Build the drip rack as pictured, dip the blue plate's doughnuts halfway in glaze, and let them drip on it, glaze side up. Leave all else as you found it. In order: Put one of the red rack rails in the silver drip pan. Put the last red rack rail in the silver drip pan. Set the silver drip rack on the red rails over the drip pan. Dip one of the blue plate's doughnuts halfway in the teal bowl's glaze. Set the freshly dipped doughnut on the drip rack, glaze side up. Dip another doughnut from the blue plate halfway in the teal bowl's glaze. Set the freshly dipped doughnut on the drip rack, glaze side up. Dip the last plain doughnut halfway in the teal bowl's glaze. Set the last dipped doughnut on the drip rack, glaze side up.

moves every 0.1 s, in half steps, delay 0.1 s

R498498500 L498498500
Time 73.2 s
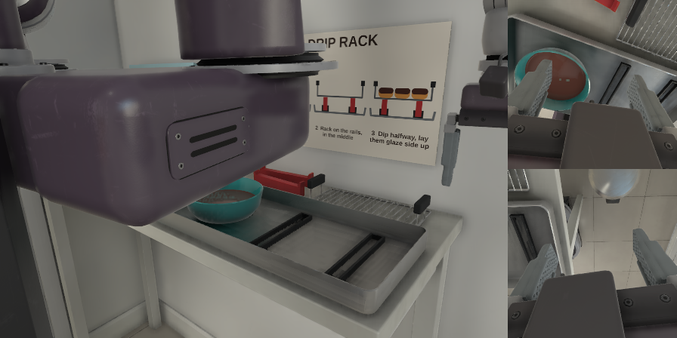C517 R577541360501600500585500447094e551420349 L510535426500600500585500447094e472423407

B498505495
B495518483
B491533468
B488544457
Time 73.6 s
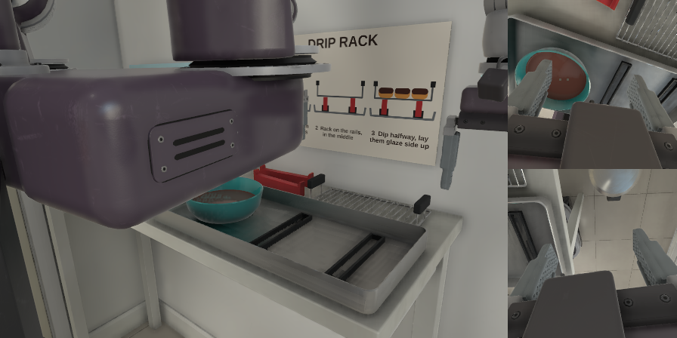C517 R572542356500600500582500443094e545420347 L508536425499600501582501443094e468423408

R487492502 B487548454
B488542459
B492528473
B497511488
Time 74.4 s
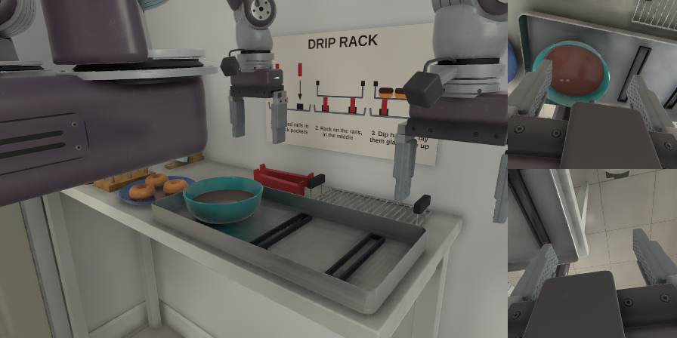C517 R556542347500600500575500434094e528420341 L501536424500600501575501434094e460423410

hold
hold
hold
hold
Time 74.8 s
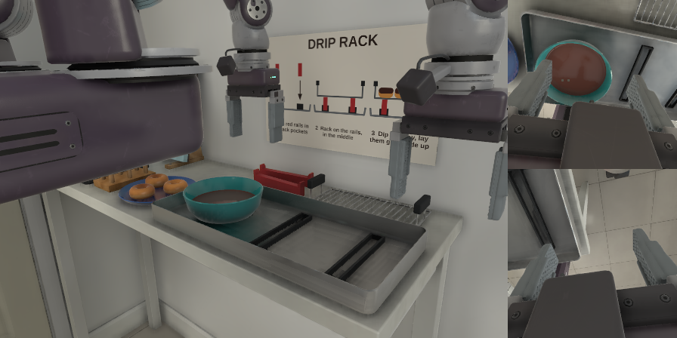C517 R555541348501600500575500434094e528420341 L500535424500600500575500434094e459423411

hold
R492498509500496500460 L495500505500504500460
R488500520500492500460 L494502511502508500460
R482504539500484500460 L494506521504516501460
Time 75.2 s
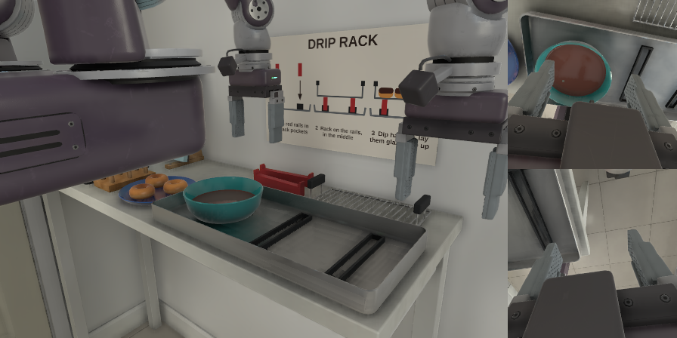C517 R554542349500600500577500436055e528420343 L500536425500600501573501432058e460424411

R477508557500476500471 L494508531504526499467
R472510572500468500500 L492512539506532499500
R468512581500464500500 L492514543506536499500
R465512585502464500500 L491514545508538502500
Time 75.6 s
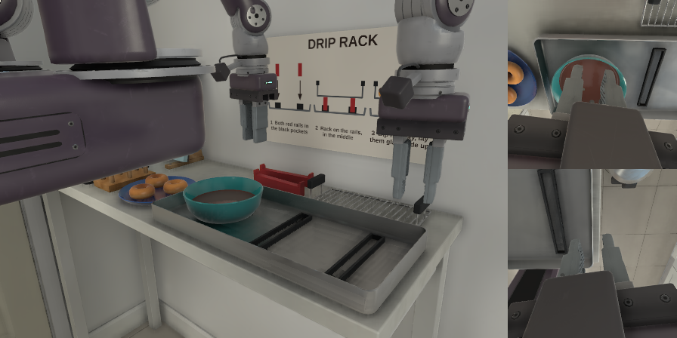C517 R549544363500600499588499453026e526422353 L499538432501600505557503418025e460426415

R463512586502464500500 L491514547508538502500
R465512587502462500500 L491514545508538500500
R465512585502462500500 L491514545508538500500
R465512585502462500500 L491512545508536500500
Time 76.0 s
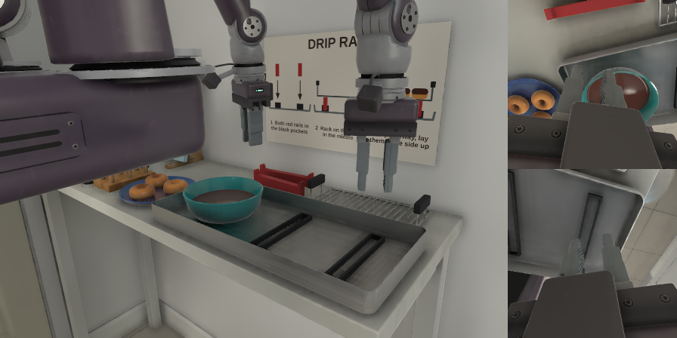C517 R542547381500600500598500478026e521425365 L498542442502600510532508406025e460428419

R465514587502462500500 L493512546508536500500
R465512587502464500500 L493514546508538502500
R465512587502464500500 L493514547508538502500
R467512587502462500500 L491514545508538500500
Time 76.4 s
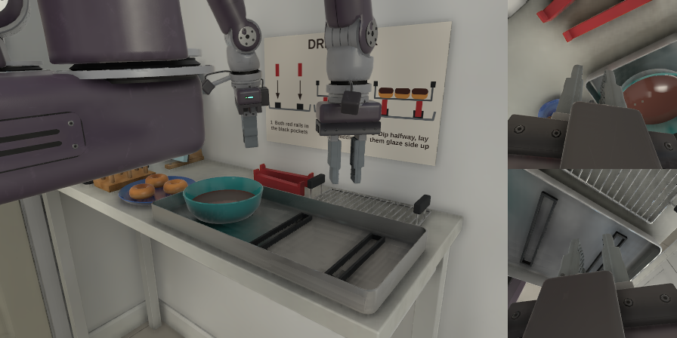C517 R535550399500600500600500504026e516429377 L497545452504599514505514401025e459431424

R467514587502462500500 L493512546508538500500
R465512585500462500500 L494514544508538500500
R467512587502462500500 L496514544508536500500
R467514587502462500500 L493512546508536500500
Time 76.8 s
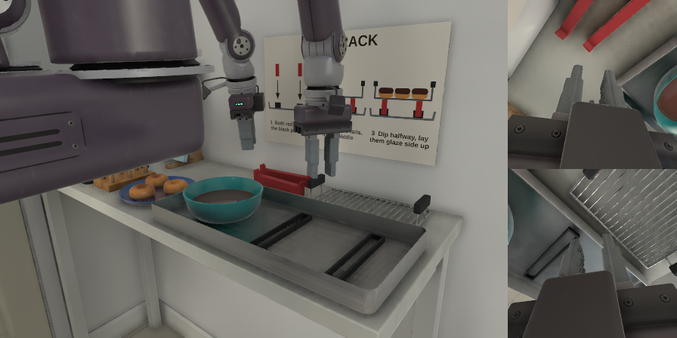C517 R529553417500600499595500531026e510436387 L496548462509598517478519404025e458434430

R467514585502464500500 L494512544508538502500
R467516585502464500500 L494512544508538502500
R469520584502464500500 L494514544508536500500
R471522576502466500500 L494512540506534499500
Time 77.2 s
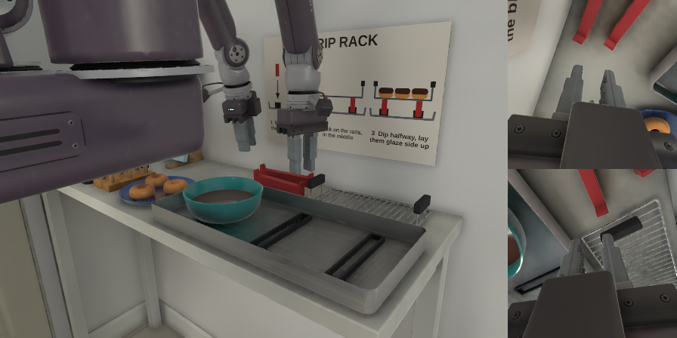C517 R522557435500600499584500555026e504445396 L495551471513597519453523415025e457438435

R476518562502472500500 L495508534506528499500
R481514545502480500500 L498506522504522501500
R489508526502488500500 L500502512504514501500
R496502511502494500500 L499500504
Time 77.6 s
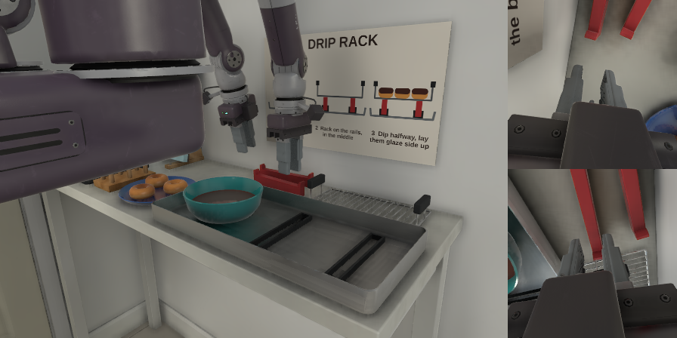C517 R518560446500600500574500567026e501453400 L494553477516597520440525424025e456440439

hold
hold
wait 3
R499498496 L498496498
hold
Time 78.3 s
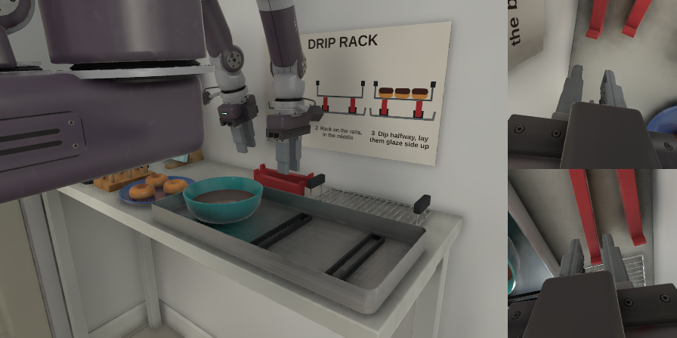C517 R518560446500600500573500568026e501453400 L494553477516597520440526425025e455440439

L499496496
hold
hold
R498502498
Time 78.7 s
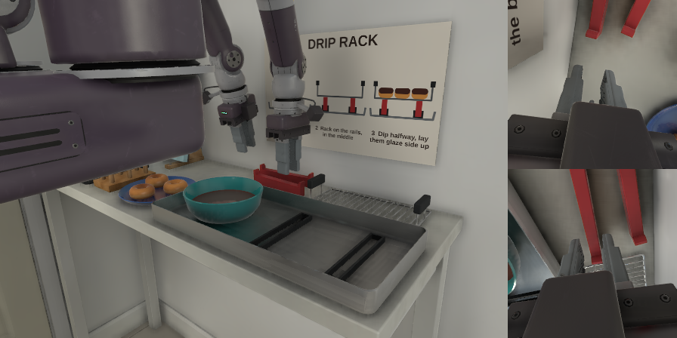C517 R518560446500600500574500568026e501453400 L494553477516597520440526425025e455440439

R498508498
R498516498
R498520498500498500500
R498524500
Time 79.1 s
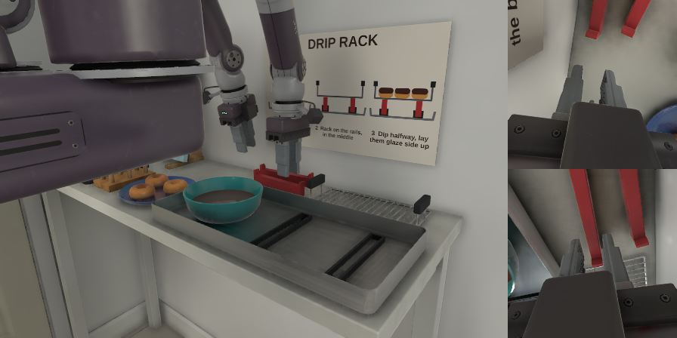C517 R518563446500600500573500568026e501455401 L494553477516597520440526425025e455440439

R498526500
R498524498
R498520498
R500512498
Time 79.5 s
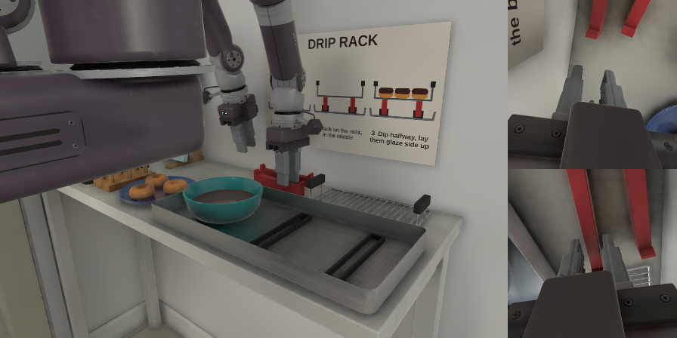C517 R517568446500600500573500568026e501460402 L494553477516597520440526425025e455440439

R498506498
R498502498
hold
hold
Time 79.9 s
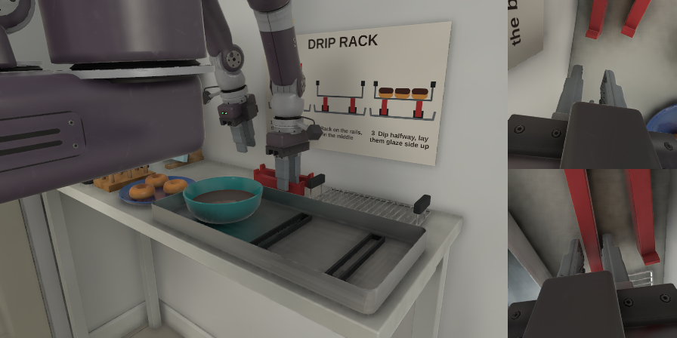C517 R517570446500600500573500568026e501461402 L494553477516597520440526425025e455440439

R500498498500500500474
hold
hold
hold
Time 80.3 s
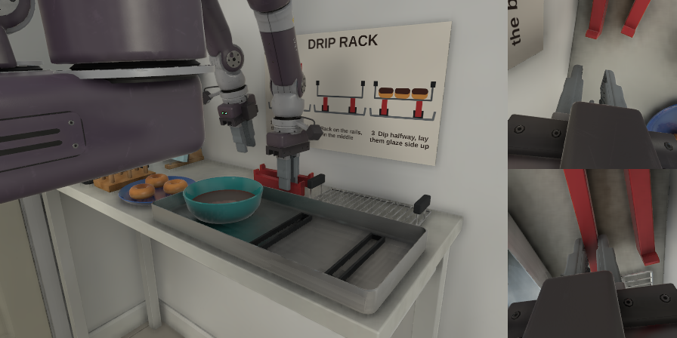C517 R517570446500600500573500568015e501461402 L494553477516597520440526425025e455440439

R498496498
R498492498
R498486498
R497474493500504500500
R497462485500508500500
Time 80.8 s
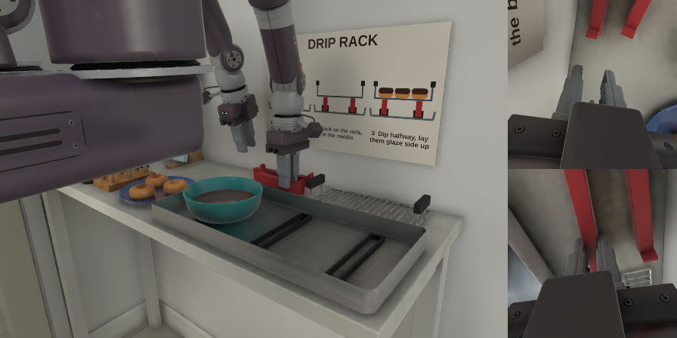C517 R517567446500600500574500568015e501458401 L494553477516597520440526425025e455440439

R495456473500514500500
R492456458500522500500 L498498498
R491462443500530500500
R493468431500534500500
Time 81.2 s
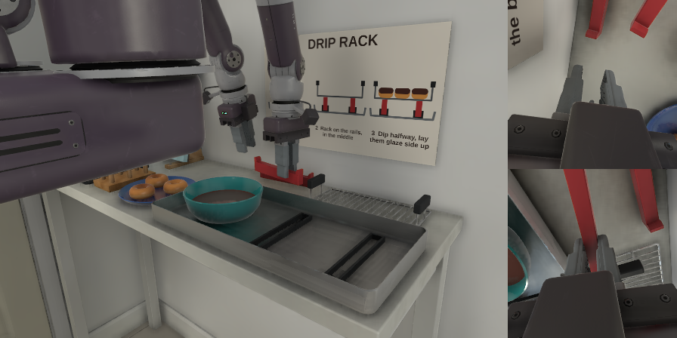C517 R516559438500600501583499556015e500446397 L494553477516597520440526425025e455440439

R500478427498536502500
R507486424498538502500
R513492421498538500500
R515494421498538500500
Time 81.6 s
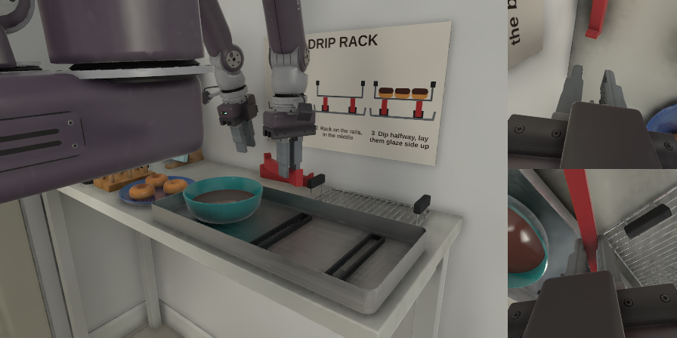C517 R517556423500600501595500532015e503438391 L494553477516597520440526425025e455440439

R517496422500538500500
R517498422500538500500
R518498420498538500500
R517496422498536500500
